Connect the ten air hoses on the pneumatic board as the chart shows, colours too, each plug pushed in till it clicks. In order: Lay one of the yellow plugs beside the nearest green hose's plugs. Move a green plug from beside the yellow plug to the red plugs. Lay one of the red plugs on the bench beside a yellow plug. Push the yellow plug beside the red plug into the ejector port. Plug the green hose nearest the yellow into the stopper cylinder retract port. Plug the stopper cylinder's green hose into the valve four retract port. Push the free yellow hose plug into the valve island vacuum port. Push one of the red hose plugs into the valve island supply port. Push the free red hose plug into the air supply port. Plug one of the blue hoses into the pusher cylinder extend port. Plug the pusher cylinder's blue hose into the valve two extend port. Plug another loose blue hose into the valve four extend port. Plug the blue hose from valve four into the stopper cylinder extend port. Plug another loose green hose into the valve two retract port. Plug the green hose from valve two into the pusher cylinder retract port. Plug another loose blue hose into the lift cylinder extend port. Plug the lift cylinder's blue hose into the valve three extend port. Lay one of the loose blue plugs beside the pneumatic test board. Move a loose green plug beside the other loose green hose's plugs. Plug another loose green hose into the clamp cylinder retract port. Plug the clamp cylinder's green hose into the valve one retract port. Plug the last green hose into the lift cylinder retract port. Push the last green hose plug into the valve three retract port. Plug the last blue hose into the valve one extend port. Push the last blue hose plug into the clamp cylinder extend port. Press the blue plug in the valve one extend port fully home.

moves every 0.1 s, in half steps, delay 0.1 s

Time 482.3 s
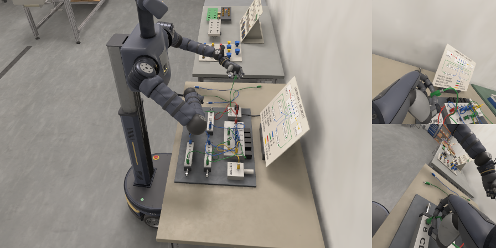C541 R495792621505600504525495597000t518536603i519556605m507545563r490543556l478542551e497732517 L557759647493535407400495506002t518466606i519442608m507455562r490457556l478459551e467737732

R500500500
R500494500
hold
R500496500
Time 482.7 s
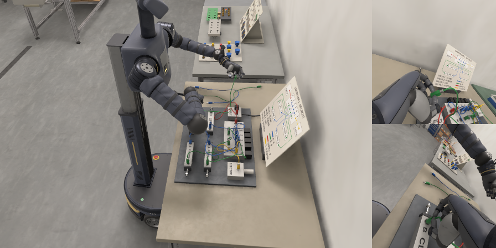C541 R495792621505600502525497597000t518537605i519555607m507545563r490543556l478542551e498732517 L557759647493535407400495506002t518466606i519442608m507455562r490457556l478459551e467737732

hold
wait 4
R501498502
hold
hold
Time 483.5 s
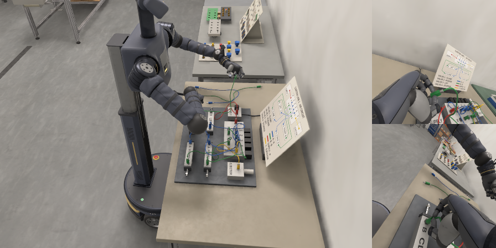C541 R495791621505600502525497597000t518537606i519555608m507545563r490543556l478542551e498732518 L557759647493535407400495506002t518466606i519442608m507455562r490457556l478459551e467736732

R500498500i501494497
Rt500502499i500499498m500499503r500499502l500500501
Rt500495501i499508500m500498507r500498506l501497503
R500498500t499490502i498514500m500499506l501498505
Rt499490500i498513501m500500504r500499507l500499504
Rt499492500m499500506r500499505l500500503
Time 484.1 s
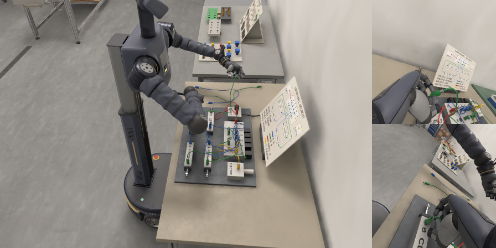C541 R495791621505600503525496597006t518532607i518562608m507543568r490541561l479539554e498731518 L557759647493535407400495506002t518466606i519442608m507455562r490457556l478459551e467736732

Rr500499503
Rr500500502l500500502
Rt500496500i500504500m500500501
R500496500t499493500i499507500l500500502
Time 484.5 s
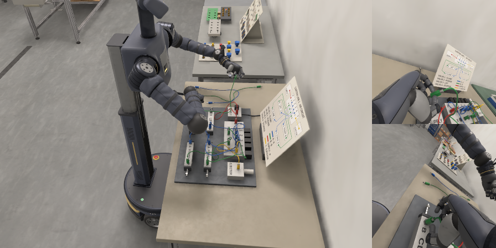C541 R495791621505600502525496597017t517524607i517570608m506543574r490540565l478539558e498731518 L557759647493535407400495506002t518466606i519442608m507455562r490457556l478459551e467736732

R500492500t500497500i500503500
R500486500t499492504i499509505
R499482498t499489512i499514516
R499478498t499487515
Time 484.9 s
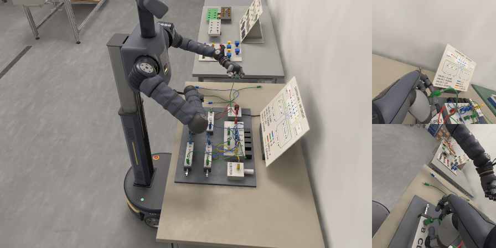C541 R495789621505600502525497597026t516518608i516576610m506543574r490540566l478539559e498731518 L557759647493535407400495506002t518466606i519442608m507455562r490457556l478459551e467736732

R500474500
R500470500e513480500
R498464501t500500501e516476501
R498460501t500499501
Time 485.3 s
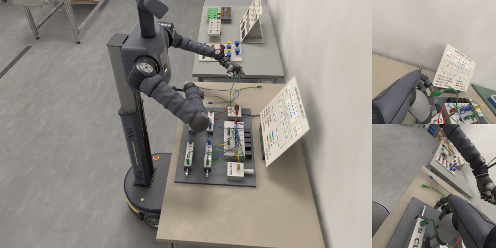C541 R495784621505600502526496597046t515505623i515589624m506543574r490540566l478539559e500728517 L557759647493535407400495506002t518466606i519442608m507455562r490457556l478459551e467736732

R500456500
R500452500
R506452501501502502500
R538466504508512507500
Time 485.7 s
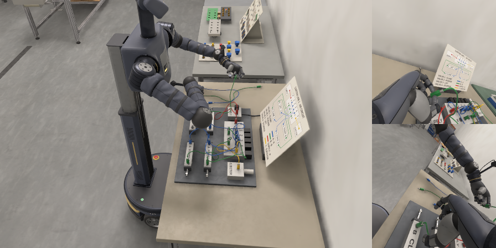C541 R495776621505600502525496597046t515505624i515589624m506543574r490540566l478539559e503722517 L557759647493535407400495506002t518466606i519442608m507455562r490457556l478459551e467736732

R572480508514522515500
R588486511519526518500e495488484
R590488509520526520500t500501498i500497495
R587488509522526519500t501507492i501488484
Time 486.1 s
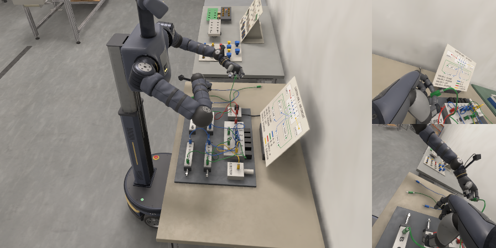C541 R507768623497599511539491592047t515504624i515589624m506543574r490540566l478539559e503719515 L557759647493535407400495506002t518466606i519443608m507455562r490457556l478459551e467736732

R586488510522526516500t501511484
R586488510522526513500t500510485i501491490
R587488509523526510500t500509491i501491497
R587490509524524509500t501509497i501494499
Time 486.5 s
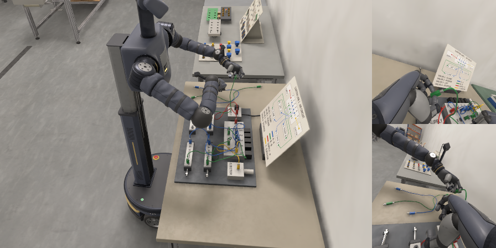C541 R524766626488596526555484582030t517514612i516577609m506543574r490540566l478539559e502720514 L557759647493535407400495506002t518466606i519442608m507455562r490457556l478459551e467736732

R584486511524526509500t501510499i500495500e502512513
R581468524521534504500t501505500i500499500e502526526
R575450536517542499500t499497499i500497499m500500499r500500499l501500499e501542542
R560442542508544497500t499496500i500497500m500501500r500500499l501500500
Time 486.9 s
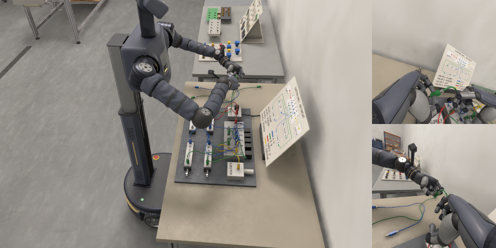C541 R543763629488589545571476566016t517525606i517569608m506543574r490540566l478539559e502723517 L557759647493535407400495506002t518466606i519443608m507455562r490457556l478459551e467736732

R545444546498540497500t500501500m500501500
R531454541493532498500m500500501
R520468530493522498500t501504500 Lt499492496
R511482514496512498500t500501500i500498500
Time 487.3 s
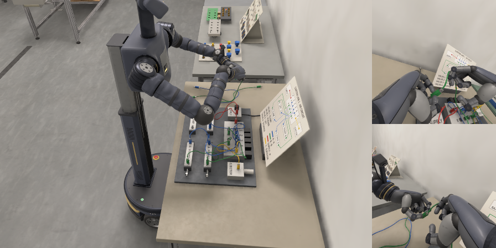C541 R556750640504587549588474540015t517525606i517566608m506544574r490540566l479539559e506729531 L557759647493535407400495506002t518466606i519443608m507455562r490457556l478459551e467736732

R502492503t500503499i501496499m500500498r500500499l500500499
Rt500500499i500499500m500500499r500500501l500500501
Rt501501500i500502500m500500501r500500501l500500501
Ri499503501m500500501
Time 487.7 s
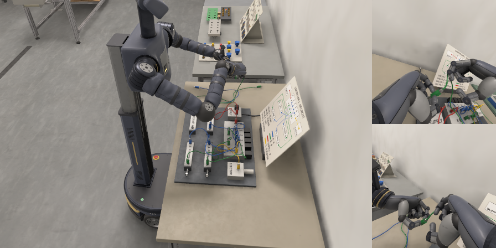C541 R557748641507588547590474535010t517528606i518563607m506543573r490540565l479539559e507728534 L557759647493535407400495506002t518466606i519443608m507455562r490457556l478459551e467736732

Rt500501501
hold
hold
hold
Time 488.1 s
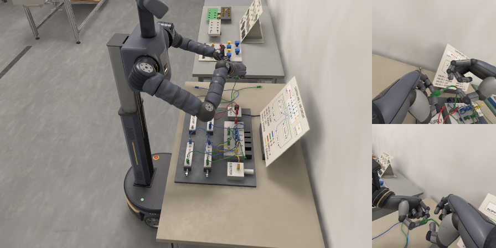C541 R557748641508588547590474535011t518528607i517566608m506543574r490540566l479539560e507728534 L557759647493535407400495506002t517466606i519443608m507455562r490457556l478459551e467737732

hold
hold
R499502498
hold
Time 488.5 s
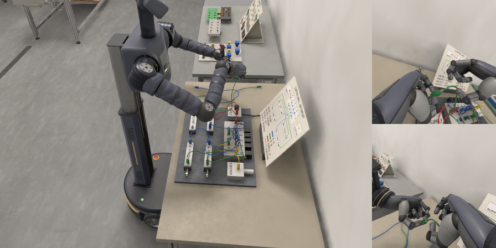C541 R557748641508588547590474535011t517529607i517566608m506543574r490540566l479539560e507728534 L557759647493535407400495506002t517466606i519443608m507455562r490457556l478459551e467737732

R500502500
hold
hold
R499506506502498503500
R501514512504496505500
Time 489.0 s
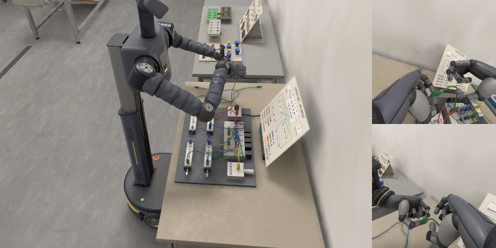C541 R557748641508588547590474535011t517529607i517566608m506543574r490540566l479539560e507728534 L557759647493535407400495506002t517466606i519443608m507455562r490457556l478459551e467736732

R502524516502496506500
R502528519502498506500t500504500i500496500
R501524514502498503500t500503499i500497499r500500499l500500499
R500516510t500503500i500497500
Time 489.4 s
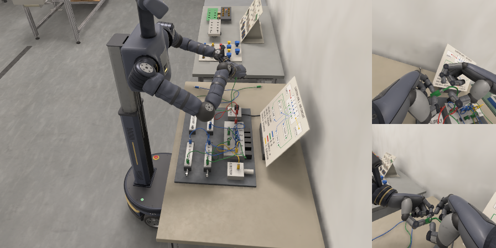C541 R557753645503587549590477537010t517529607i517565608m506543574r490540566l479539560e507730537 L557759647493535407400495506002t517466606i519443608m507455562r490457556l478459551e467736732

Rt500501499i500498499
R498502501t500501500i500499500
Rt500500499i500497499
Rt500501500i500497500r500500501l500500501
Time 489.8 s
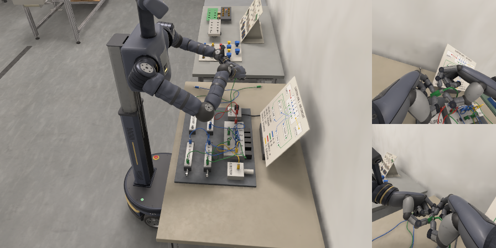C541 R557755646502587549590477537005t517532606i518562608m506543574r490540566l479539559e506731538 L557759647493535407400495506002t517466606i519443608m507455562r490457556l478459551e467736732

Ri500499500
Rt501504499i501497499m500500498r500500499l500500499
Rt500499500i500499500m500500501r499500500l501500500
Rt500502499i500497499m500501500r500500499l500500499
Rt500501501i500500501m500500501r500500501l500500501
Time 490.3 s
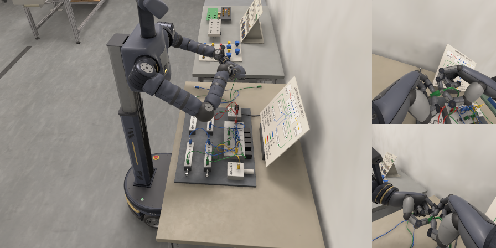C541 R557755646502587549590477537002t518534605i519559607m506543573r490540566l479539559e506731538 L557759647493535407400495506002t517466606i519442608m507455562r490457556l478459551e467737732

R501500502t500501500i500499499r501500500l501500500
R500504503t500500501i500500501m500500501r500500501l500500501
R500506503t500501499i500498499r500500499l500500499
Rt501504498i501496498m500500498r499500497l500500498
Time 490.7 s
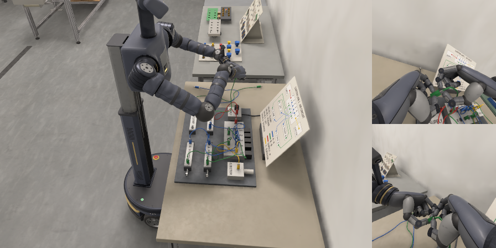C541 R557755646502587549590477537001t518535606i518558607m506543574r491540566l479539559e506731538 L557759647493535407400495506002t517466606i519442608m507455562r490457556l478459551e467737732

Rt500506497i501493497m500500497r500500497l501500497
Rm500500497r500500497
Rm500500497r500500497l501501497
Rt501506498m500500497r500500497
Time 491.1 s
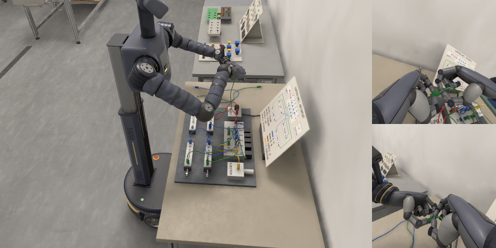C541 R557756647502587549590477537000t518537605i519556606m506543571r490540563l479539557e506732538 L557759647493535407400495506002t517466606i519442608m507455562r490457556l478459551e467737732

Ri501495498m500500497r500500497l500500498
Rm500500497r500500497l500500498
Rm500500497l500500498
Lt501496498i501504498
Rm500500497r500501498l500501498 Lt500499500i500501500
Lt500502500i500498500
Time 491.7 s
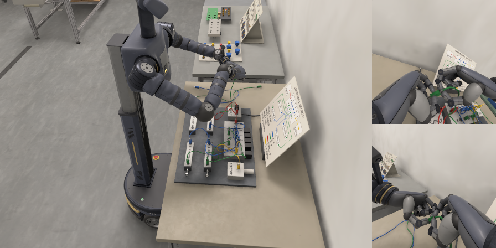C541 R557756647502587549590477537000t518537605i519556607m506544566r490540558l479540553e506732538 L557759647493535407400495506002t517466606i519442608m507455562r490457556l478459551e467737732

Lt500503501i500497500
Ri501494497m500501499r499501499l500501499 Lt500504500i499496499
Lt500506501i499494500m500501503r500501502l500501501
Lt500503500m500501507r500500504l501502505
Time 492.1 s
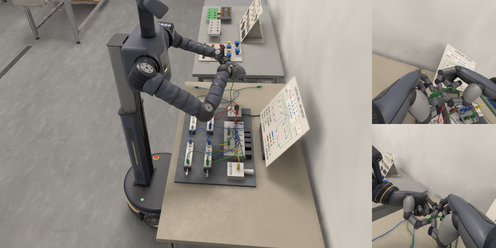C541 R557756647502587549590477537000t518537605i519556607m506544563r490541557l478541551e506732538 L557759647493535407400495506006t517469607i518439608m507455562r490457556l478459551e467737732

Rt501506497r500502500 Lm500501508r500501504l501501504
L500498507t501501499i500498500m500500506r500502506l501502504
L500492520m500500505r500502505l500501504
L503486543t500501500r500500503l500500504
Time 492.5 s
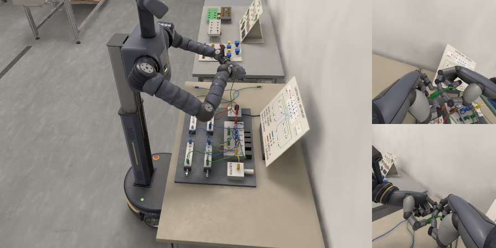C541 R557756647502587549590477537000t518537605i519556607m506545563r490543556l478542551e506732538 L557759647493535407400495506011t517472607i518435608m507457571r490458561l479461555e467736733

L508480570501498502500r500500502
R497500490498500501500 L520504560509492506500r500500502
R491500469496498501500e500486470 L540550520521484514500
R487500440490496500500 L552578488526480518500
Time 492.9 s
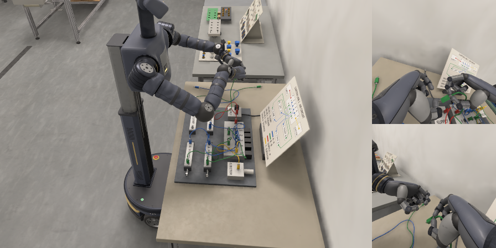C541 R557756646502587549590477538000t518537605i519556607m506545563r490543556l478542551e506732538 L559757659495538407400493503013t517473607i518434608m507457574r490459565l478461559e464733735

R483504412486494501500 L550578480526480518500
R479506393483492501500 L537574477525482516500
R474502387480492500500e476462405 L525568476522482516500
R472504383477490500500e470456407 L510566477523478517500
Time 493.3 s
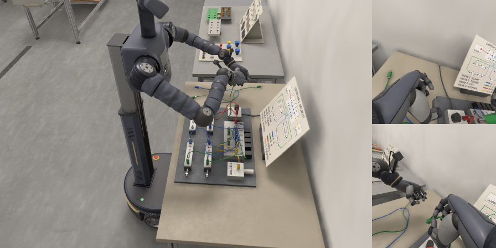C541 R554757628500591540588481543000t518537605i519556607m506545563r490543556l478542551e503727523 L570775656501554416403481487013t517473607i518434608m507457574r490459566l478461559e478729734

R470504382477490500500e461456409 L497564477526472518500
R472506381480490500500e453456412 L476560475528466517500
R472506381480490500500 L447556477528460517500
R474522389480490500500 L419542486528456517500
